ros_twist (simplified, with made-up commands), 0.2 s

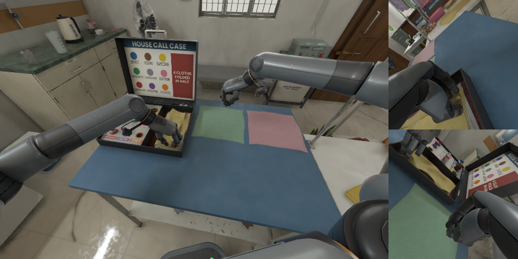R 634 -277 132, 16 -6 -99, 48 88 3, 0, tips 17 41 123, 24 52 124, 6 50 124, -13 41 61. L 525 6 40, 2 -8 -100, 27 96 -7, 20, tips 16 -28 124, 25 -65 125, 6 -64 125, -13 -41 67. Base. Head -11 46. Camera 129 -16 519, 68 -14 -72, -20 -98 0

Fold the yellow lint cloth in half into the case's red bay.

right_twist: {linear: {x: 0.000, y: 0.000, z: 0.000}, angular: {x: 0.00, y: 0.00, z: 0.00}}
right_gripper: {position: 0.000}
right_thumb: {thumb_x: 0.000, thumb_y: 0.000, thumb_z: 0.000}
right_index: {index_x: 0.000, index_y: 0.000, index_z: 0.000}
right_middle: {middle_x: 0.000, middle_y: 0.000, middle_z: 0.000}
right_ring: {ring_x: 0.000, ring_y: 0.000, ring_z: 0.000}
left_twist: {linear: {x: 0.001, y: 0.001, z: -0.013}, angular: {x: 0.00, y: 0.00, z: 0.00}}
left_gripper: {position: 0.020}
left_thumb: {thumb_x: 0.000, thumb_y: 0.000, thumb_z: 0.000}
left_index: {index_x: 0.000, index_y: 0.000, index_z: 0.000}
left_middle: {middle_x: 0.000, middle_y: 0.000, middle_z: 0.000}
left_ring: {ring_x: 0.000, ring_y: 0.000, ring_z: 0.000}
cmd_vel: {linear: {x: 0.000, y: 0.000}, angular: {z: 0.00}}
head: {pan: 0.00, tilt: 0.00}
